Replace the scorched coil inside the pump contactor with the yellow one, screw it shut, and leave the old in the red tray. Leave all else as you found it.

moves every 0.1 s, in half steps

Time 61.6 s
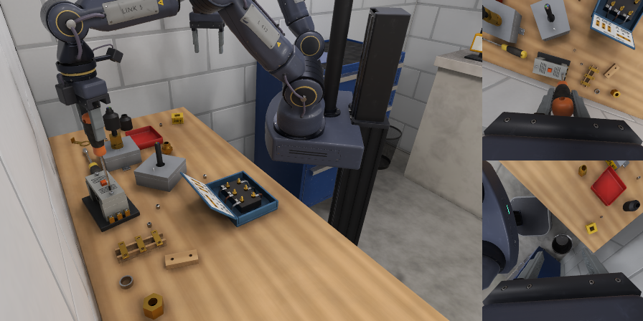C532 R471575545500600500401500515076e530503596 L420585408500600500569500427033e484516452

L502496502500612500500
L502498502500612500500
L500498502500612500500
L500496502500610502500e505498490
L502496504500612502500
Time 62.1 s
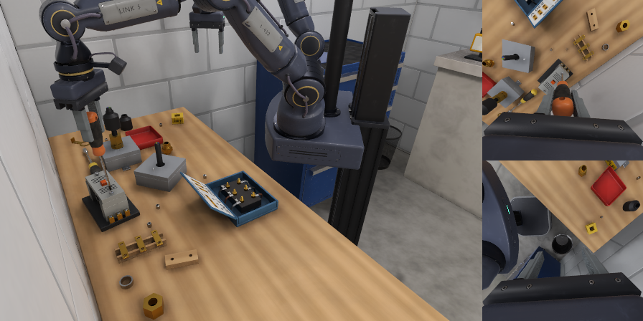C532 R471575545500600500401500515076e530503596 L420585407500600500471500404033e487515447

L502500506500612500500
L502510504500614500500
L504516502500596502500
L504510500500516502500
L504504500500432500500
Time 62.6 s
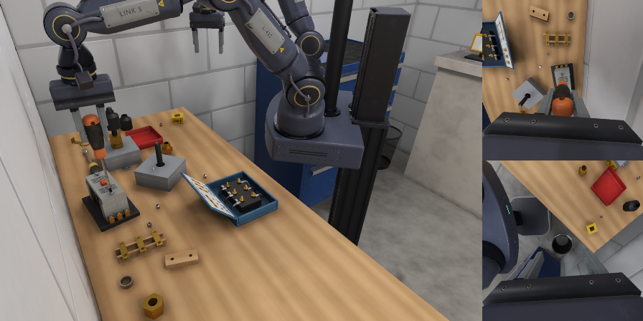C532 R471575545500600500401500515076e529503596 L420587408500600501413500451033e489515444

L502504500498394498500
L504504500500386498500
L504504498500386500500e484506523
L506504500500386500500
L504504500500384498500
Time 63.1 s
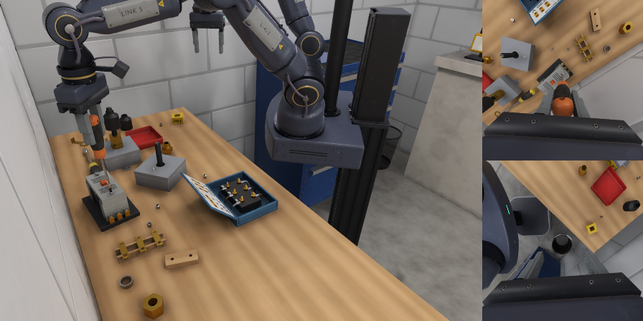C532 R471575546500600500401500515076e529503596 L420587408499600500496500400033e486515449

L504504500500388498500
L506504502500386498500
L506504502500384500500
L506504504500384500500e484510527
L504504504500384498500
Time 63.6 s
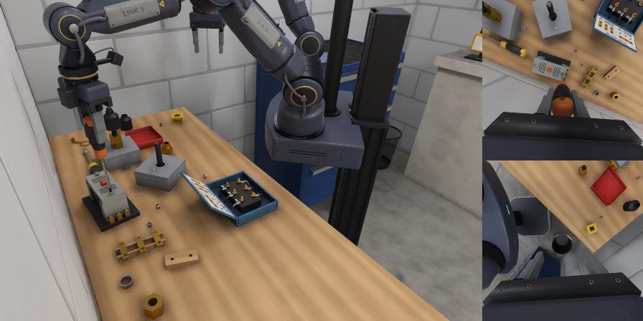C532 R471575546500600500401500515076e529503596 L421587408499600500585501447033e483516454

L504504504500388498500
L504504504500386500500
L504504504500386500500
L502504504500394500500
L502504504500432500500
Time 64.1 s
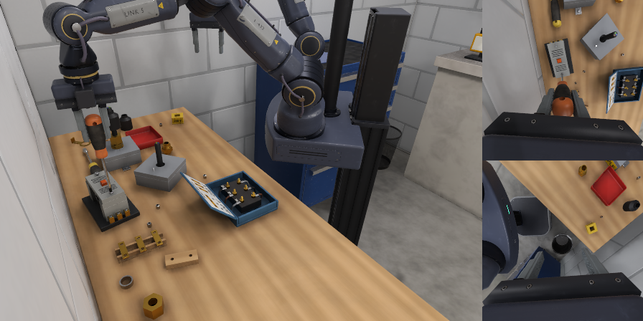C532 R471575546500600500401500515076e530503596 L421586408500600500589500545033e480519459

L502504502
hold
hold
L502494500500544500500e500500496
L502486498500592500500
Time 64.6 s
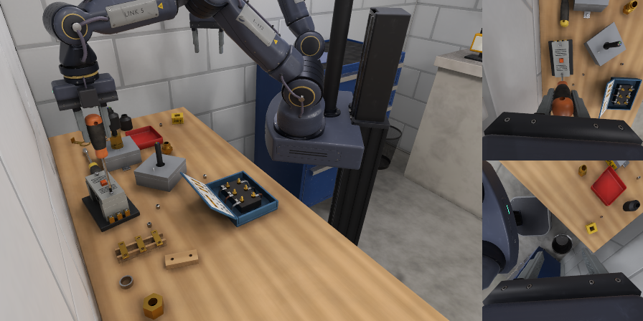C532 R471575546500600500401500515076e530503596 L421586408500600499590500543033e480519459

L502484498502610500500
L502490498502612500500
L500496500500610502500
L500498500500610502500e507496486
L500498502500612500500
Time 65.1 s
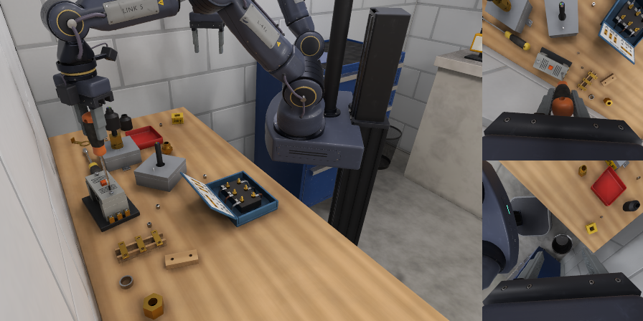C532 R471575545500600500401500515076e530503596 L420585408500600500582501443033e484516454

L500498502500610500500
L500496502500610500500
L502496502500610500500
L502498504500610502500
L502498502500610502500
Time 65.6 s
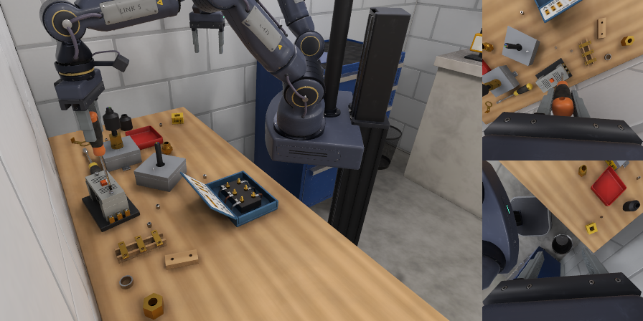C532 R471575545500600500401500515076e530503596 L420585408500600500492501400033e486515448

L502496504500612500500
L502498504500610500500e503500490
L502508504500612502500
L502516504500596502500
L504512500500518500500
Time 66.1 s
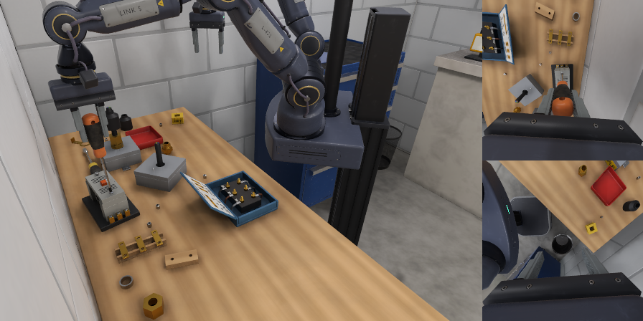C532 R471575545500600500401500515076e530503596 L420587408500600500411500454033e488515445

L504506498500434500500
L504506498500396500500
L504506500500386498500
L504506500500386498500e482508525
L504506500500386498500
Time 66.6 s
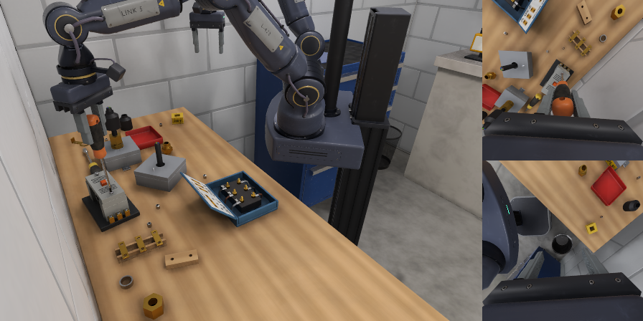C532 R471575546500600500401500515076e529503596 L420586408499600500474500403033e487515448

L504506502500386498500
L504506502500388498500
L504506502500386500500
L506506502500384500500
L504506502502388500500
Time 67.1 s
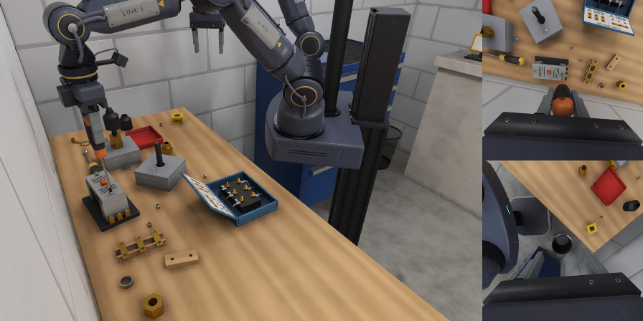C532 R471575546500600500401500515076e529503596 L421586408499600500572500431033e484516453

L504506502502388500500e482512523
L504506504500386500500
L502506504500384500500
L502506504500384500500
L502504504500402500500
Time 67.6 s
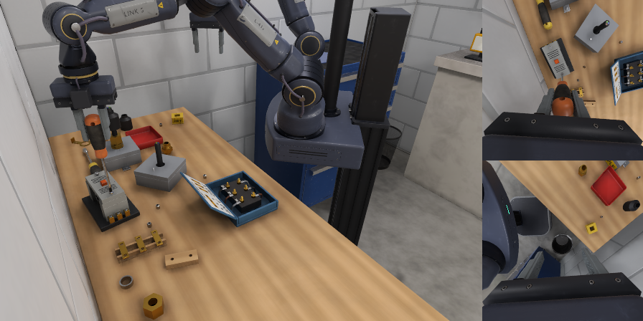C532 R471575546500600500401500515076e529503596 L421586408500600500596500528033e480519459

L502494502500482500500
L502486498502562500500e505496490
L502484498502600502500e509492483
L502490500500608502500
L502496500500612500500
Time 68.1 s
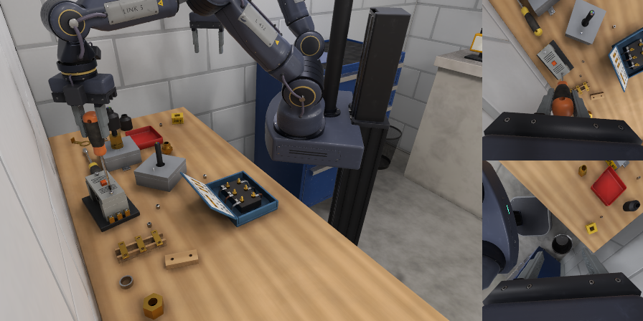C532 R471575545500600500401500515076e530503596 L421585408500600500598500482033e482517456

L500498500500612500500
L500496500500612500500
L500496502500612500500
L500496504500612502500e505498486
L500498502500610502500
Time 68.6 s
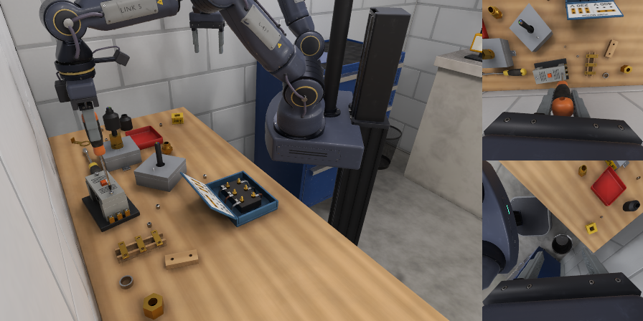C532 R471575545500600500401500515076e530503596 L420584408500600500533500405033e485516451

L502498504500610500500
L502498502500610500500
L502496502500610500500
L502498504500612500500
L502508504500612502500
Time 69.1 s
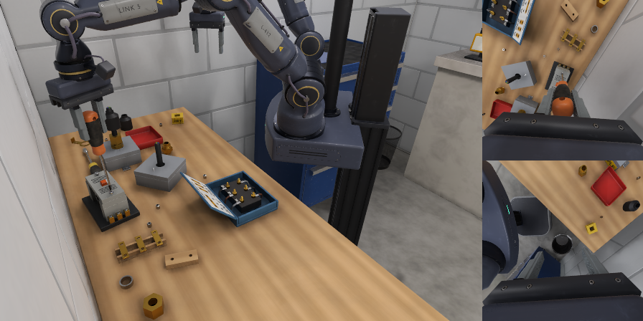C532 R471575545500600500401500515076e530503596 L420585408501600500435501424033e487515446

L504518502500598502500
L504512502500516500500e496502504
L504504500500434500500e487504517
L504504500500396498500
L504504500500388498500
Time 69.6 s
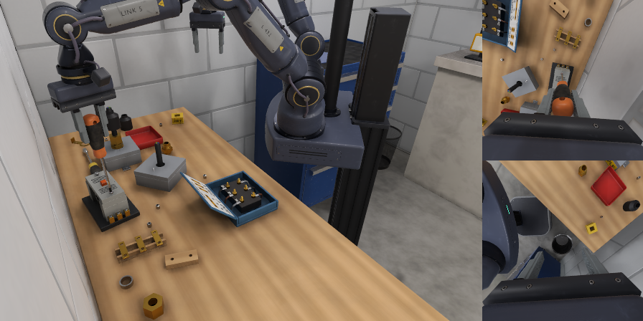C532 R471575546500600500401500515076e529503596 L420586408500600500438500422033e487515447

L504504500500388498500
L504504500500384498500
L504504502500384498500
L506504502500386500500
L506504502500386500500e484508525
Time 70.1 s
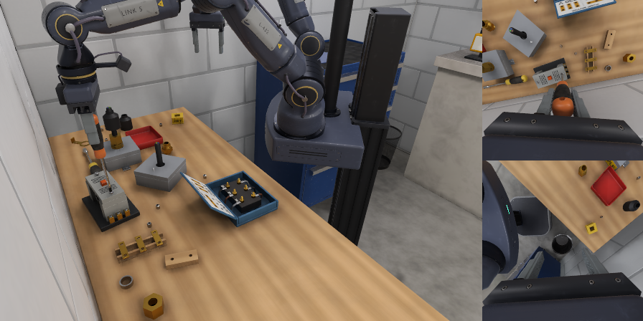C532 R471575545500600500401500515076e529503596 L420586408500600500536500407033e485516451

L504504502500386500500
L504504502500384498500
L504504502500386500500
L504504504500386500500
L504504504500384500500
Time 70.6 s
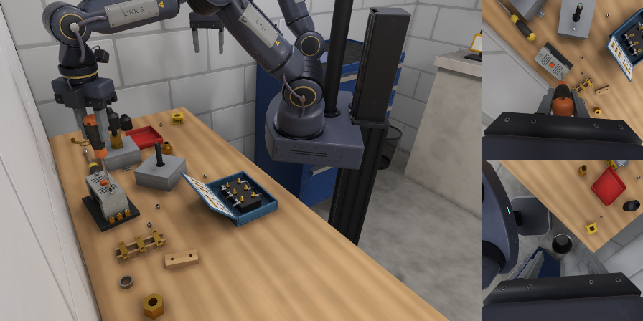C532 R471575546500600500401500515076e529503596 L421586408500600500599500486033e482518456

L502504504500386500500e480514525
L502504504500392500500
L502504504500430500500
hold
hold
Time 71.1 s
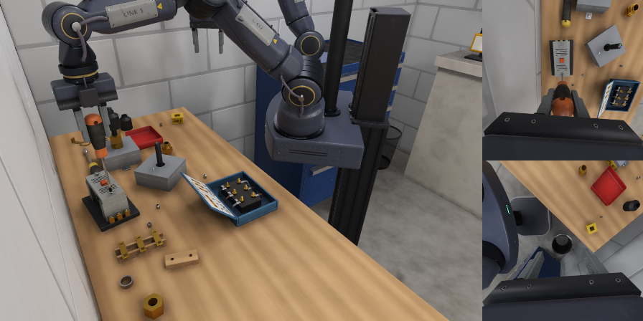C532 R471575546500600500401500515076e529503596 L421586408500600500584500554033e479520460

hold
L502494500500544502500
L502486498500590502500
L502484498502608500500e512492479
L502490498500612500500e507496483
